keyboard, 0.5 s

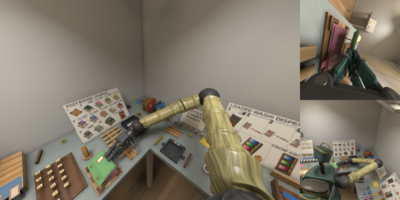R -230 557 330, -62 30 -72, -19 -95 -23, 4. Base. Head -29 30. Camera 633, 0 50 87, 100 0 0

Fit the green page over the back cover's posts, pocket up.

> a1 f22 x4
